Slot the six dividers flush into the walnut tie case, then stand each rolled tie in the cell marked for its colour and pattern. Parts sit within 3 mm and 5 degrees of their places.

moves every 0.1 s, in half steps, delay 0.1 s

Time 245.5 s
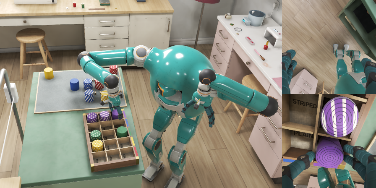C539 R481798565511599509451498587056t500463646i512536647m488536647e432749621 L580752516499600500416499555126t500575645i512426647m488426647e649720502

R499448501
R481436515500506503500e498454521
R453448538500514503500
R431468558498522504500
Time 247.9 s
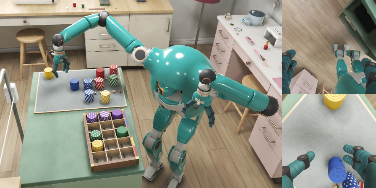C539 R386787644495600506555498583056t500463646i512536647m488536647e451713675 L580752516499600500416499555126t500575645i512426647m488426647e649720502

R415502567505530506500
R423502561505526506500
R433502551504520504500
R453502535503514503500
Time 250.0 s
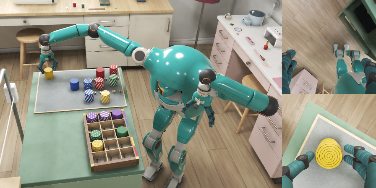C539 R364797661492599511574498567056t500463646i512536647m488536647e441726667 L580752516499600500416499555126t500575645i512426647m488426647e649720502

Rt500505500i500495500m500495500
Rt500505500i500495500m500495500
Rt500501500i500499500m500499500
Rt500507499i500496499m500495499
Rt500513497i500491498m500491498
R499496499t500517495i500488497m500487497
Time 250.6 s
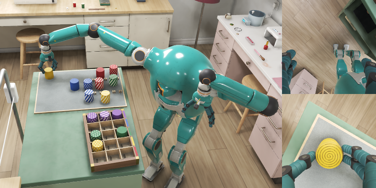C539 R364797661492599511574498567048t500467646i512532647m488533647e441726667 L580752516499600500416499555126t500575645i512426647m488426647e649720502

R500472500t500516496
R500442500t500516496i500487497m500486497
R501420499
R507416493
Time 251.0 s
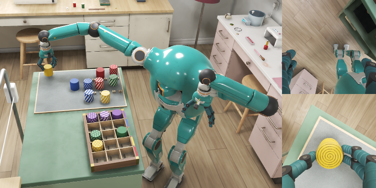C539 R364786660492599511574498567047t500468645i512532646m488532647e442724667 L580752516499600500416499555126t500575645i512426647m488426647e649720502

R530436467
R555462439e529466528
R570482422
R573494419
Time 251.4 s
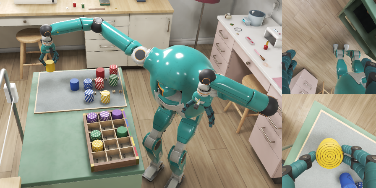C539 R374776649492599511574499567047t500468645i512532646m488532647e447717672 L580752516499600500416499555126t500575645i512426647m488426647e649720502

R573500419
R574502418500498500500
R576500417
R574500418
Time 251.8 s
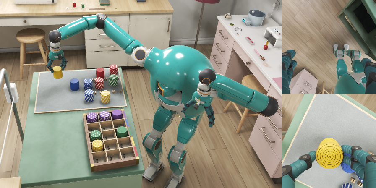C539 R390776631491599512573499568047t500468645i512532646m488532647e451713674 L580752516499600500416499555126t500575645i512426647m488426647e649720502

R574500418
R574500418
R574500418
R573500419
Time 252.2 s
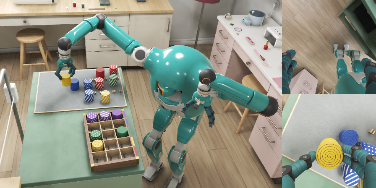C539 R406776614491599512573499568047t500468645i512532646m488532647e448715671 L580752516499600500416499555126t500575645i512426647m488426647e649720502

R574500418
R573500419499498499500
R574500418
R574500418e459550432
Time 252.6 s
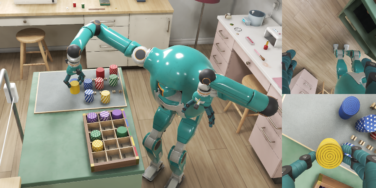C539 R422777596491599511573499569047t500468645i512532646m488532647e440724662 L580752516499600500416499555126t500575645i512426647m488426647e649720502

R574500418
R573498417
R573500419
R573500419e486522402 Le500500500
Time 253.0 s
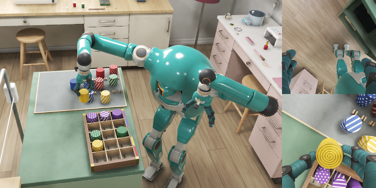C539 R437776578491599511573499569047t500468645i512532646m488532647e433735643 L580752516499600500416499555126t500575645i512426647m488426647e649720502

R574500418e494498402
R576498417e504482404 Le501498501
R574500418500498497500e511472406
R574500418e518470404
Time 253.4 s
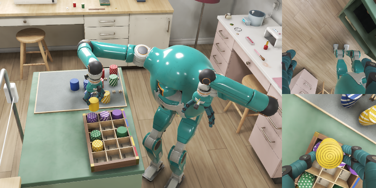C539 R453777560492599512572498569047t500468645i512532646m488532647e433732622 L580752516499600500416499555126t500575645i512426647m488426647e649720502

R575500420e528470406 Le501500501
R575502420e534478404
R574498418e541486405
R574498418e543492406
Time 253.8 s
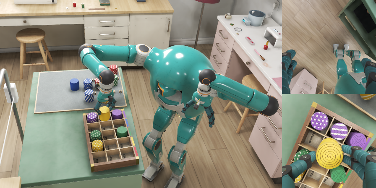C539 R469776542492599512572498569047t500468645i512532646m488532647e440727601 L580752516499600500416499555126t500575645i512426647m488426647e650719502

R574502418e552484412
R573500419499498501500e560480415 Le499504499
R574498421
R570504425
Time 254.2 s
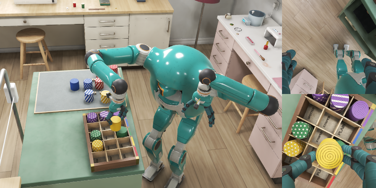C539 R485777525491599512572498570047t500468645i512532646m488532647e453725582 L580753516499600500416499555126t500575645i512426647m488426647e649720502

R553510440
R537524460
R518520481
hold
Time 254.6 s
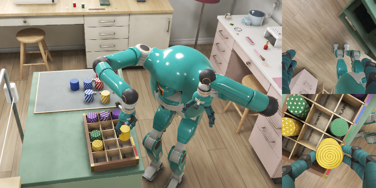C539 R493780515491599511572498570047t500468645i512532646m488532647e462727573 L580752516499600500416499555126t500575645i512426647m488426647e649720502

R500500500
hold
R500502500
R497522500499500499500
R497542500497500497500
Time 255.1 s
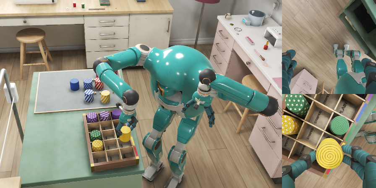C539 R493781515491599511572499570047t500468645i512532646m488532647e461728573 L580752516499600500416499555126t500575645i512426647m488426647e649720502

R497552500
R500550500
R501546501
R500538500
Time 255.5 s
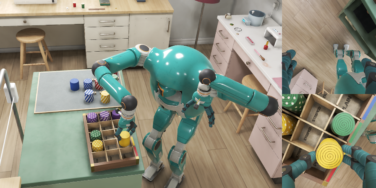C539 R493791515492599510572499570047t500468645i512532646m488532647e459733573 L580752516499600500416499555126t500575645i512426647m488426647e649720502

R500532500
R500524500
R500514500
hold
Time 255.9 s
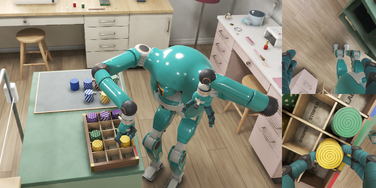C539 R493798515492599510572499570047t500468645i512532646m488532646e459736573 L580752516499600500416499555126t500575645i512426647m488426647e649720502

hold
Rt500508498i500494499m500493499
Rt500501500i500499500m500499500
Rt500499500i500501500m500502500
Rt500498500i500503500m500503500
Rt500497500i500504500m500504500
Ri500503500
Rt500498500m500501500
hold
R500482500t500499500
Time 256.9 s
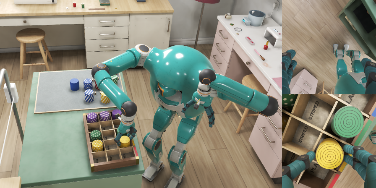C539 R493798515492599510572499570056t500463645i512536646m488537647e459736573 L580752516499600500416499555126t500575645i512426647m488426647e649720502

R500450500
R500426500
R500422500
R500440500
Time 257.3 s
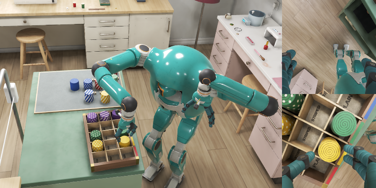C539 R493787515492599510572499570056t500463645i512536646m488536647e460730573 L580752516499600500416499555126t500575645i512426647m488426647e649720502

R500470500
R500492500501500499500
hold
hold
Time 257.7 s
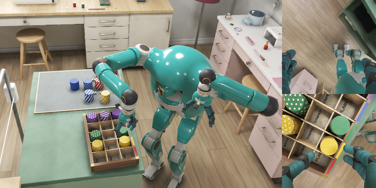C539 R493781515493599510572498570056t500463645i512536646m488536647e460728573 L580752516499600500416499555126t500575645i512426647m488426647e649720502

B500501499
B501504496
B503508491
B504513486
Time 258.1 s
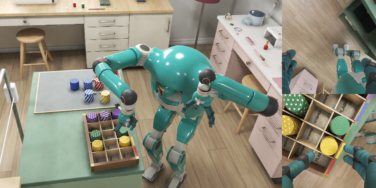C539 R493781515493599510573498569056t500463645i512536646m488536647e461728573 L579752515499600500417499556126t500575645i512426647m488426647e649720500

B505517481
B506521477
B507524473
B509528470
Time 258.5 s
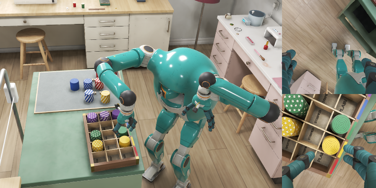C539 R492781514494599511577498564056t500463645i512536646m488536647e464728574 L578752508499600500421499561126t500575645i512426647m488426647e646720488

B510531467
B510533463
B511535461
B512536460
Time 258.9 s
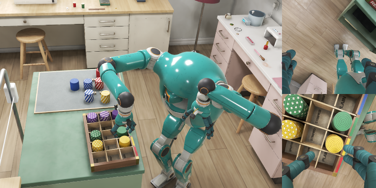C539 R490781511495599511583498555056t500463645i512536646m488536647e469728575 L575752496499600500428499570126t500575645i512426647m488426647e641720469

B512537459
B512537458
B512538458
B512537459
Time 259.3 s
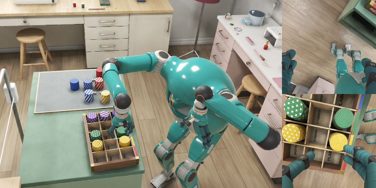C539 R487781509497599512590498544056t500463645i512536646m488536647e474728575 L570752483499600500437499578126t500575645i512426647m488426647e632720448

B512536460
B511535462
B510532464
B509530467
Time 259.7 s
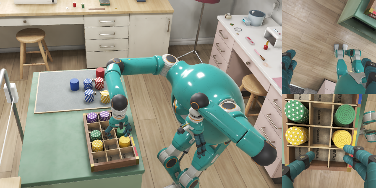C539 R485781507498599512594498534056t500463645i512536646m488536647e479728574 L564752472499600501447499585126t500575645i512426647m488426647e621720430

B509527470
B508524474
B506520478
B504516482
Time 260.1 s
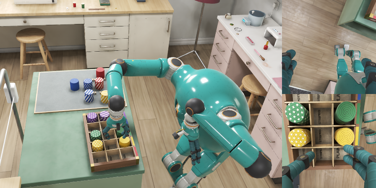C539 R483781506499599512597498526056t500463645i512536646m488536647e483728573 L559753464499600501454499589126t500575645i512426647m488426647e613720418

B503512486
B502507491
B501503497
hold
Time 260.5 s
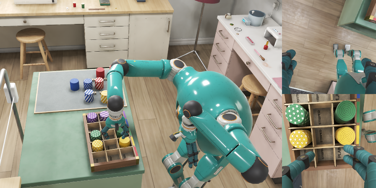C539 R482781506499599512597498523056t500463645i512536646m488536647e484728573 L557753462499600501456499590126t500575645i512426647m488426647e610720415

hold
hold
hold
R485502531
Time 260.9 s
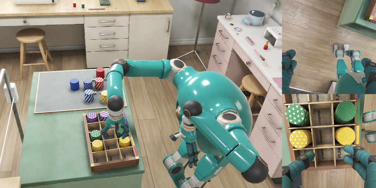C539 R482781506499599512597498523056t500463645i512536646m488536647e484728573 L557752462499600501456499590126t500575645i512426647m488426647e610720415

R471504563497500500500
R460504586
R455504596496500498500
R453506600
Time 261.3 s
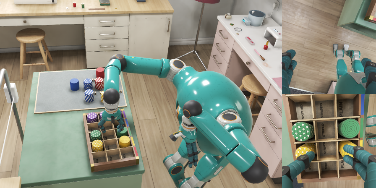C539 R474782522499600510597498523056t500463645i512536646m488536647e480729590 L557752462499600501456499590126t500575645i512426647m488426647e610720415

R453506600499500499500
R453506600497502500500
R452506601497502500500
R452506601497500500500
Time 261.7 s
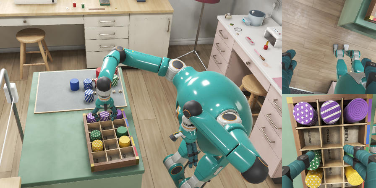C539 R465783544500600508597498523056t500463645i512536646m488536647e481730612 L557752462499600501456499590126t500575645i512426647m488426647e610720415

R451506600496500498500e522496583
R452506599e527494579
R453506600499500499500
R453506600499500499500
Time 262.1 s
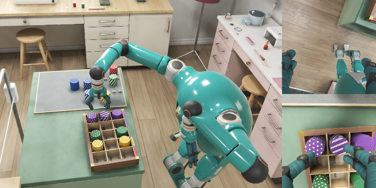C539 R455784566501600505597498523056t500463645i512536646m488536647e487729630 L557752462499600501456499590126t500575645i512426647m488426647e610720415

R453506600497500500500
R453506600497500500500
R453506600497502500500
R452506599497502500500
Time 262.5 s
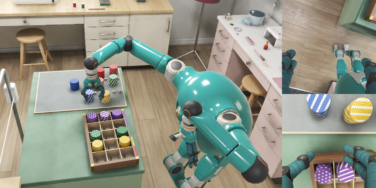C539 R445786588502600503597498522056t500463645i512536646m488536647e493730641 L557752462499600501456499590126t500575645i512426647m488426647e610720415

R454506594497500500500
R461504582497500500500
R469504567
R483502538
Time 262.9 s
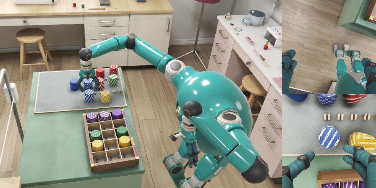C539 R436787605502600500597498522056t500463645i512536646m488536647e497730647 L557752462499600501456499590126t500575645i512426647m488426647e610720415

hold
R500500500
hold
R500504500t500496500i500504500m500504500
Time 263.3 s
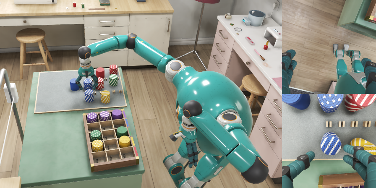C539 R436787607502600501598498522056t500463645i512536646m488536647e497730647 L557752462499600501456499590126t500575645i512426647m488426647e610720415

R504520504t500495500i500505500
R507538510m500504500
R505548509499500501500e505504509
R501546501e503500503
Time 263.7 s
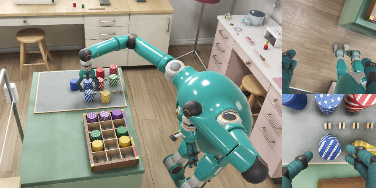C539 R437794609502600501598498522065t500458645i512541646m488540647e498731648 L557752462499600501456499590126t500575645i512426647m488426647e610720415

R501528499e500500500
hold
hold
hold
Rt500504500i500496500m500496500
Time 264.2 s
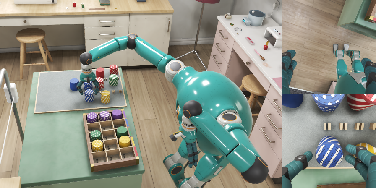C539 R437797608501600500598499522065t500458645i512541646m488540647e498731648 L557752462499600501456499590126t500575645i512426647m488426647e610720415

Rt500505500i500495500m500495500
Rt500505500i500495500m500495500
Rt500505500i500495500m500495500
Rt500505500i500495500m500495500
Rt500505500i500495500m500495500
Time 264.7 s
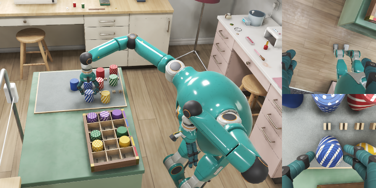C539 R437797608501600500598499522053t500464645i512535646m488535647e498731648 L557752462499600501456499590126t500575645i512426647m488426647e610720415

Rt500501500i500495500m500495500
Ri500500501m500499500
Rt500507499i500496500m500496499
Rt500514497i500492498m500492498
R500496500t500517496i500489497m500488497
R500474500i500489497
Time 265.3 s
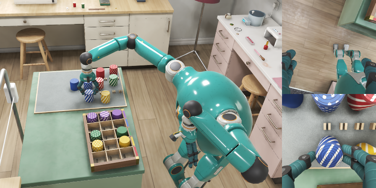C539 R437797608501600500598499522048t500467645i512532647m488532646e498731648 L557752462499600501456499590126t500575645i512426647m488426647e610720415

R500446500t500516496i500488497m500487497
R500426500i500488498m500487498
R503418494
R517434468
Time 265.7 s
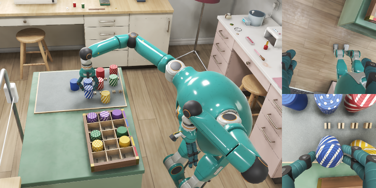C539 R437785608501600500598499522047t500467645i512532646m488532646e499728648 L557752462499600501456499590126t500575645i512426647m488426647e610720415

R532456438501498499500
R543478420
R548492410500498500500
R550500407
